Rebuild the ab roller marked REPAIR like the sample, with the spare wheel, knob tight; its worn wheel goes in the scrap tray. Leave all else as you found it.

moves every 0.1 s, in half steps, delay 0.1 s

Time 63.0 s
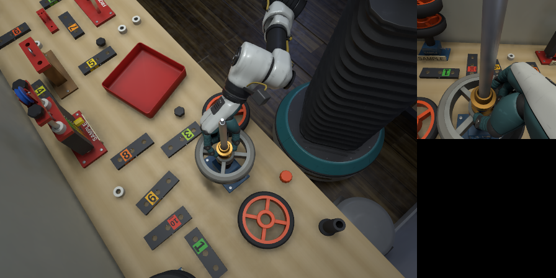C568 R491667306516586451405500468018t516523624i516569625m507543569r490540561l479539555e536653409

R503496501t500517496i502482495m500500497r500501498l500501498
R503494501t501519496i503480495r500501498
R503492501t501520495i503479494m500501498l500501499
R503488501t501514497i502484496m500501498r500501498l500501499
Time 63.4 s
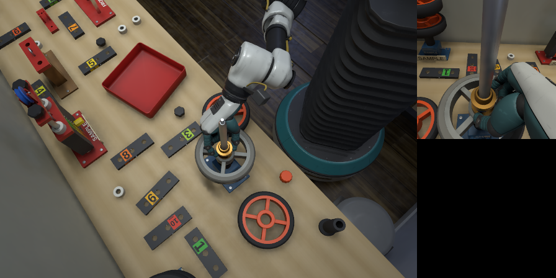C568 R491667306516586451405500468017t515523624i515569625m507543565r490541559l478540553e536652409

R503484501t500508499i501490498l500501499
R504476500t501510498i501489497l500501499
R503460501t502513497i502487497m500501499r499501499
R503440501t502515496i502485496
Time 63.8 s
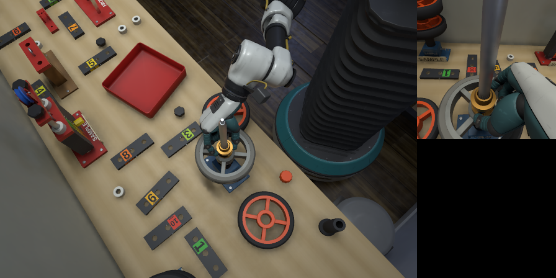C568 R491665306516586451405500468019t515523624i515569625m507544563r490542557l478541551e535652409

R504416503t502517496i502483495r500501499
R503400501t502519495i503481494r500501499
R503394501t502521494i503478493
R503392501
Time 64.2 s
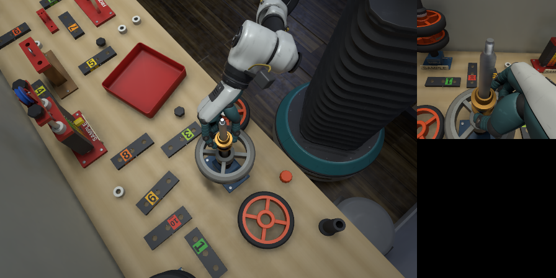C568 R491647306516586451405500468018t515523624i515568625m507545563r490543556l478542551e527645405

R503392501
R503392501
R504396503
R503404501
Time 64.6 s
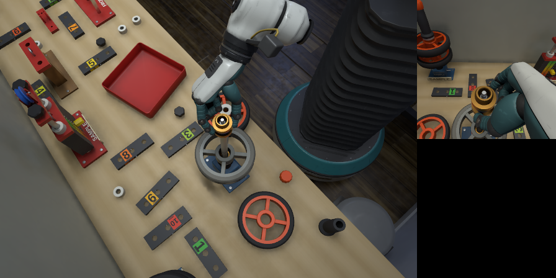C568 R491628306516586451405500469018t515523624i515568625m507545563r490543556l478542551e522638399

R503424501
R504446500
R503470501
hold
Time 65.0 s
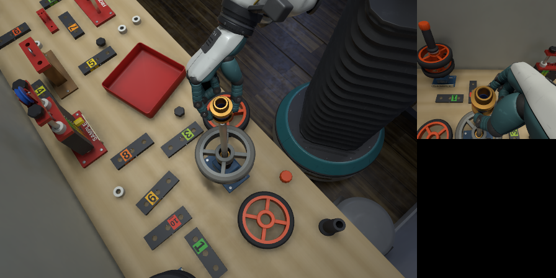C568 R491612306516586451405500468018t515523624i515568625m507545563r490543556l478542551e520632390

hold
hold
R518492490500504500500
R534490475500508500500
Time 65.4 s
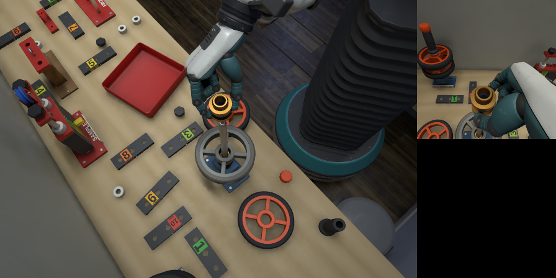C568 R491611306516586451405500469018t515523624i515568625m507545563r490543556l478542551e520632389

R550492459501512502500
R559502449501514502500
R561524446500512500500
R558548443500508500500
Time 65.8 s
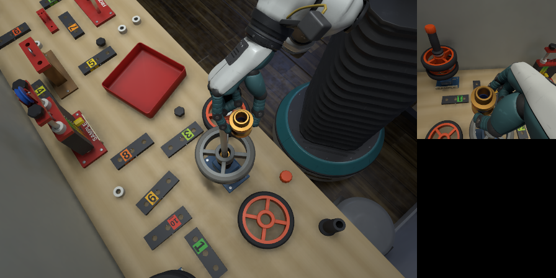C568 R501612297512586450403500477018t515523624i515568625m507545563r490543556l478542551e537637369

R553564446500506500500
R547574449
R544580451
R540582453498502501500
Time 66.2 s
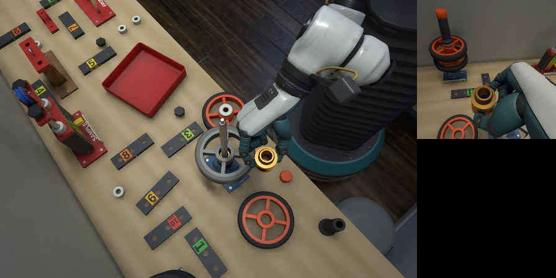C568 R513629284510586450402501480018t515523624i515568625m507545563r490543556l478542551e560645362

R534584458
R528590464
R520592471
R516596475
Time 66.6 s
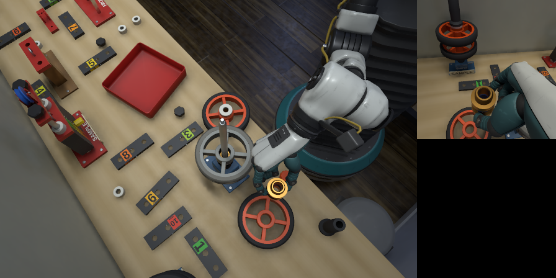C568 R518646276510586450402500481018t515523624i515568625m507545563r490543556l478542551e569649364

R511596478
R506598483
R502600487
R499596489
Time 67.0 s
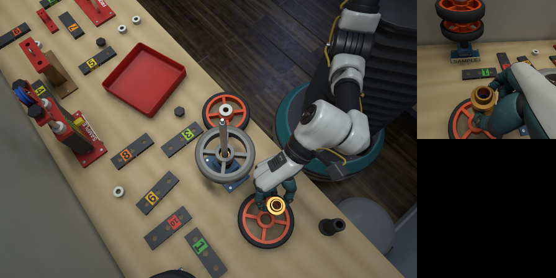C568 R519671271510586450402500481018t515523624i515568625m507545563r490543556l478542551e573654369

R498592492
R496586493
R497562495
R501540497
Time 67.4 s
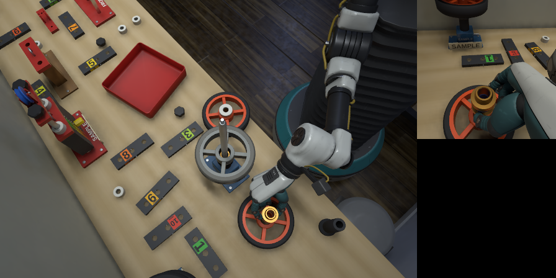C568 R518689269510586450402500481018t515523624i515568625m507545563r490543556l478542551e573655371

R502516499
hold
hold
hold
hold
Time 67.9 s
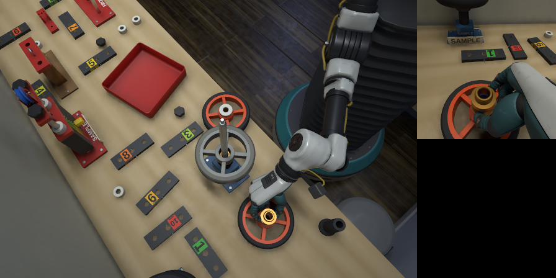C568 R518693269510586449402500481018t515523624i515568625m507545563r490543556l478542551e573655371

hold
R501494502
hold
R502494504
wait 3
R503504501
R502514499
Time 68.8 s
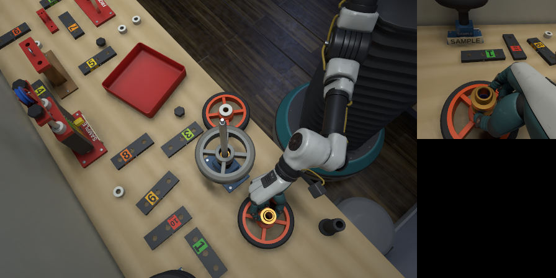C568 R518693269510586449402500481018t515523624i515568625m507545563r490543556l478542551e573655371

R502516499
R503512501
R503510501
R504512503
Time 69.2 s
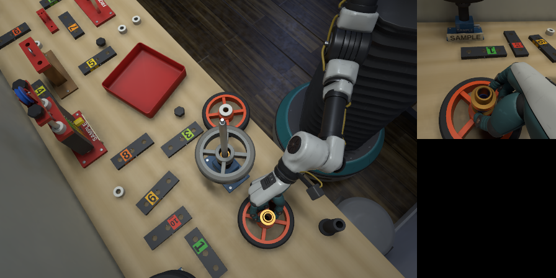C568 R518696268510586449402500481018t515523624i515568625m507545563r490543556l478542551e573655371

R501510502
R501508502
R501504502
R504500503
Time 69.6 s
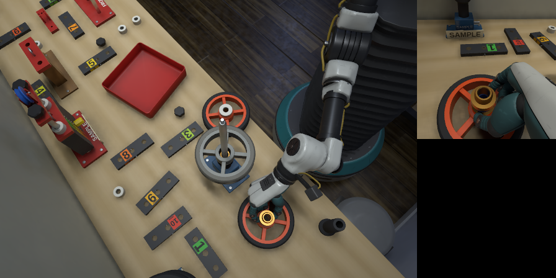C568 R518700268510586449402500481018t515523624i515568625m507545563r490543556l478542551e572655371

hold
hold
R504492503
R504486503502498499500
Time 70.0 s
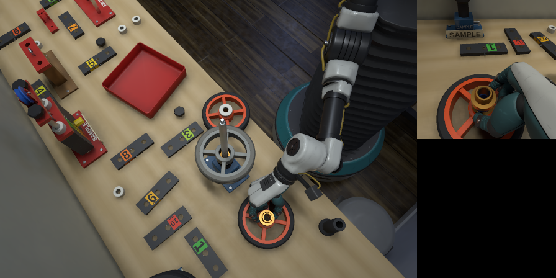C568 R518700268510586449402500481018t515523624i515568625m507545563r490543556l478542551e572655371

R503484501500490500500
R500488500501482502500
R498492501500474500500
R497494499500468500500
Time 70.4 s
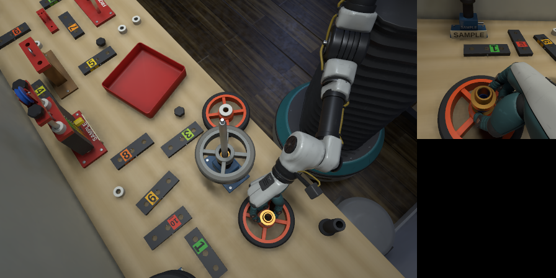C568 R518698269513586451403500475018t515523624i515568625m507545563r490543556l478542551e572655371

R497494499498466501500
R498494501498468501500t501521495
R498496501500476500500
R501498502500484500500
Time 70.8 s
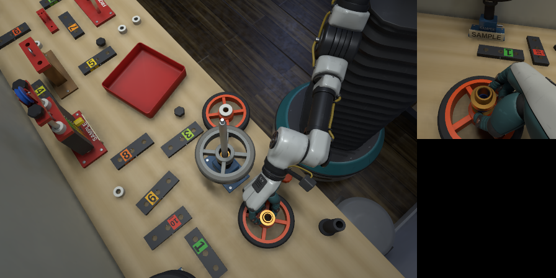C568 R518698268524586455412500453018t515523624i515568625m507545563r490543556l478542551e566655373

R503504501500492500500
R503508501
R504508503
hold
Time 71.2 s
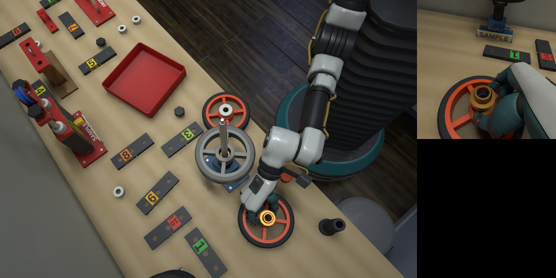C568 R518699268527586456416500446018t516523624i515568625m507545563r490543556l478542551e564655373

hold
hold
R502496504
R504488503
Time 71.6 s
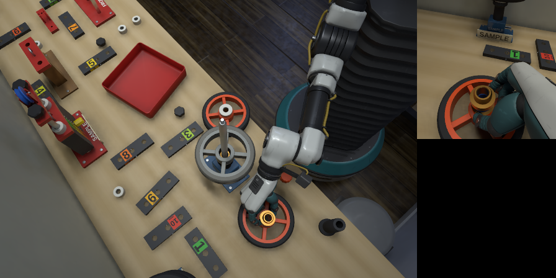C568 R518699268527586456416500446018t516523624i515568625m507545563r490543556l478542551e564655373

R504488503500508500500
R505488502500518500500
R505490502500528500500
R505492502500534500500
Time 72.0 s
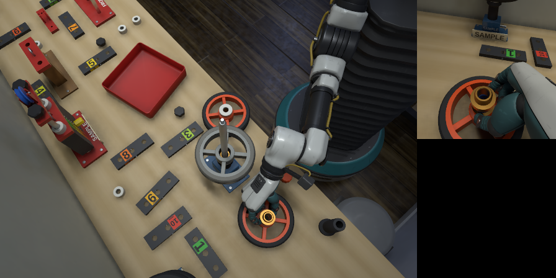C568 R518698268524586455411500454018t514523624i515568625m507545563r490543556l478542551e566655373

R506496503500536500500
R505496502498534501500
R505498502499524503500
R503500501501514502500
